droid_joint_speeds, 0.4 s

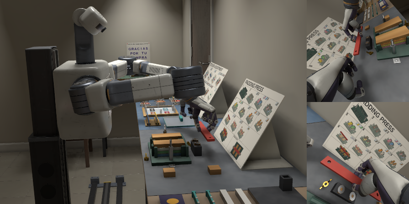R joints 100 21 -100 113 59 -82 95, 509 6 900, 0 0 -100, 100 3 0, 22, tips 15 25 124, 23 63 125, 6 63 125, -10 41 57, -22 41 52. L joints 98 70 -101 117 101 -50 -17, 476 217 887, -1 -1 -100, -50 86 0, 17, tips 17 -24 106, 17 -70 108, 6 -43 75, -10 -41 66, -21 -39 60. Torso joints 590. Base. Camera 213 -1449 1328, 6 98 -21, 100 -7 -3

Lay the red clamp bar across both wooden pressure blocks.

[0.13, -0.02, 0.11, 0.52, 0.16, -0.32, 0.44, 0.92, 0.000, 0.000, 0.000, 0.002, 0.001, 0.002, 0.000, 0.000, 0.000, 0.000, 0.004, -0.003, 0.000, 0.000, 0.000, 0.00, 0.00, 0.00, 0.00, 0.00, 0.00, 0.00, 0.82, 0.000, 0.000, 0.000, 0.000, 0.000, 0.000, 0.000, 0.000, 0.000, 0.000, 0.000, 0.000, 0.000, 0.000, 0.000, 0.000, 0.000, 0.000, 0.000]
